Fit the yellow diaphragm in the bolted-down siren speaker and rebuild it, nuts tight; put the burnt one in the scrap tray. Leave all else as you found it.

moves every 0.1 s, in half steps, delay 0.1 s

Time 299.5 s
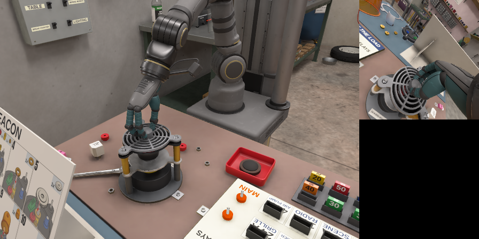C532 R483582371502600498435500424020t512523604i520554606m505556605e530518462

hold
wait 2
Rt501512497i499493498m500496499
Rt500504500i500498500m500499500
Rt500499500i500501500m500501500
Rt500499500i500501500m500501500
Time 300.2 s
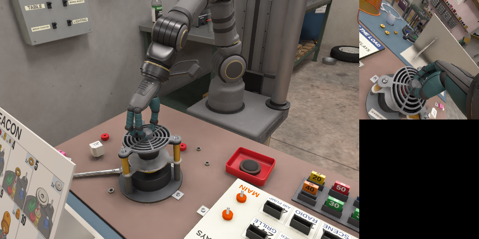C532 R483583371502600498435500424020t512522604i521554606m505556605e530518462

Rt500498500i500502500m500502500
Rt500498500i500502500m500503500
Rt500494500i500509500m500507500
Ri499508499
Rt501496500m501504500
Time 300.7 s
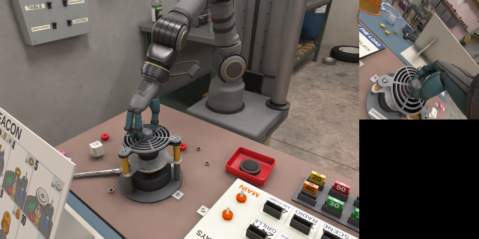C532 R482583371502600498435500424028t512519605i521558606m505560605e529518462

hold
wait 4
Rt500505500i500497500m500497500
Rt500507500i500496500m500495500
Ri500496500
Rt500505500i500496500m500495500
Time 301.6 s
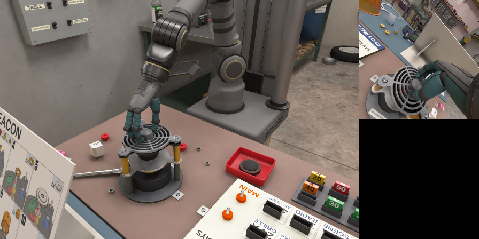C532 R482583371502600498435500424031t513518605i520562605m506562605e529518462

Rt500505500i500496500m500495500
Ri500496500
Rt500499500i500496500m500501500
Ri500496500
Rt500504499i500501500m500498499
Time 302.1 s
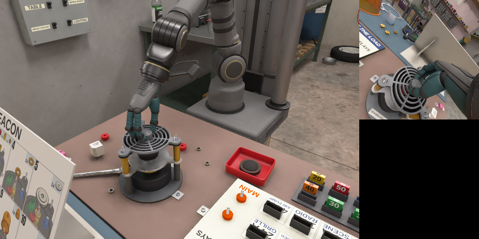C532 R482583371502600498435500424023t513522605i520557605m506558606e529518462

Rt501512497i500499499m500495498
Rt501516496i499497499m500493498
Rt501512497
Rt501512497i499495499
Rm499493498
hold
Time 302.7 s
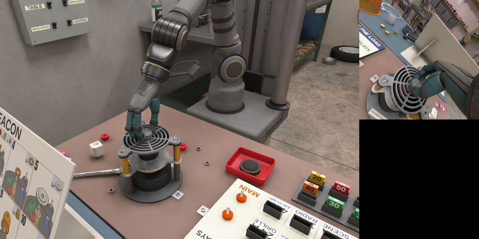C532 R482583371502600498435500424021t513524605i520557605m505558605e529518462

Rt501513497i500494499
Rt501513496m500493498
hold
Rt501514496
Rm500492498
R497498499i499494498
Rm500492497
R498500496t501515495
R499502498
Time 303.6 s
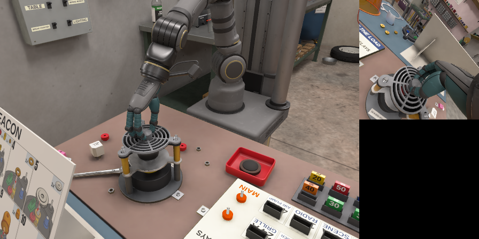C532 R482583371502600498435500424020t513524605i520556605m506557605e529518462

R499504498t501516495
Rt501517495
R497504499
Ri499494499
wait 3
R497502499t501512497i499496499m500494499
R497500499t500504500i500499500m500498500
Rt500499500i500501500m500501500
Rt500499500i500502500m500502500
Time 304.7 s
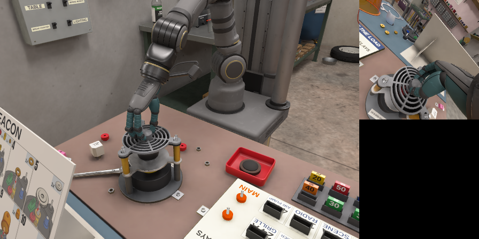C532 R482583371502600498435500424022t513522605i520556605m506557605e529518462

Rt500499500i500502500m500502500
Rt500498500i500503500m500503500
Rt500493499i500506500m500506500
Rt500492499m500505500
Rt500495499i500504500
Rt500498500
hold
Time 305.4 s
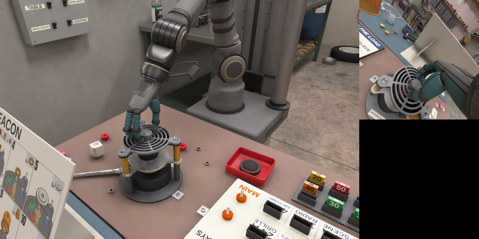C532 R482583371502600498435500424036t513514604i520563605m506564605e529518462

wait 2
R500480500
R500464500
R500464500
hold
R498490501
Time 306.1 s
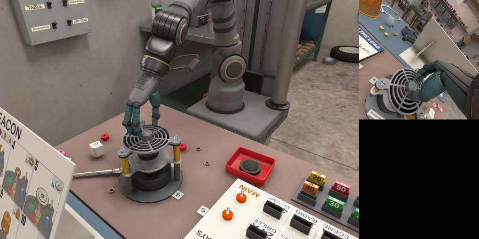C532 R482579371502600498435500424037t513514604i520563605m506564605e530518462

hold
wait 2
Ri500502500m500499500
Rt500494501i498508501m499491496
Rt500486501i496517501m498479483
Rt500479499i494521499m499474466
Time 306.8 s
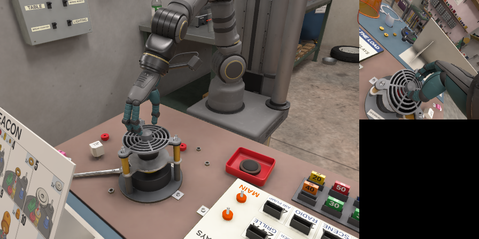C532 R482578371502600498435500424038t513513605i520566605m506562605e530518463

Rt500480498i495518498m501481466
Ri496510498m501493474
Rm501498490
Rm500499495
Rm500500497
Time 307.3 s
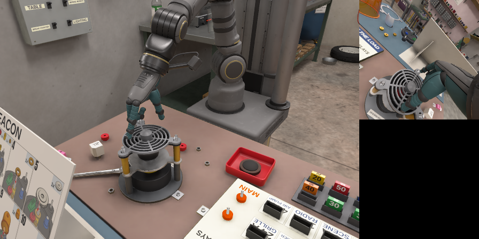C532 R482578371502600498435500424060t513490603i513589604m505537565e530518463

R503492503500496500500t500508501i499495501
R511476510500488500500t500512497i500490497
R523470523500476500500t500512495i500488492
R532476534500464500500t500512488i500491489
R541490539501456502500t500511489i500492488
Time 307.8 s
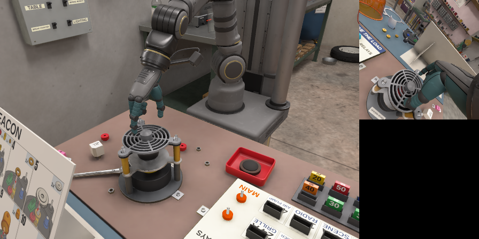C532 R484576372502600498439500421043t513500602i513576604m505537562e533517464

R544500540501452502500t500511492i500491493
R545508541501452502500t501511496i501489496
R545510541498450501500t501509498i501490499
R547514542498450501500t501505499i501495499
R547514542498450501500i500496500
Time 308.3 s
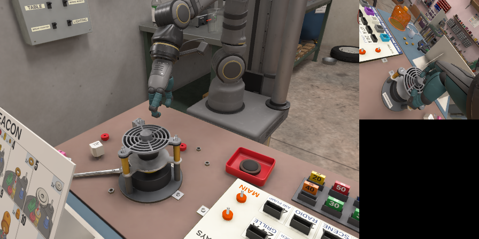C532 R492576380501600500466500406021t514516591i514562592m505537562e546516466

R547516542500450500500i500498500
R545520543500450500500
R545526541500450500500t500502500
R545534541500450500500t500501499i501497499
R545546541500452500500t500502500i500499500
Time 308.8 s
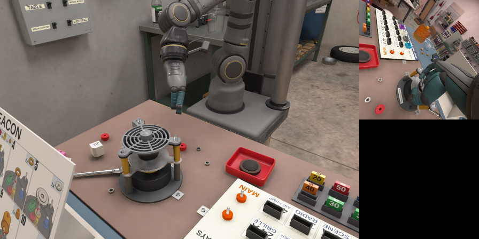C532 R502579389501600499498499400016t514519591i514558592m505537562e552517469

R543560542501452502500t500502499i500497499
R541580539501456502500t500501500i500501500
R538602536501460502500i500501500
R530614528500468500500
R522616521500476500500
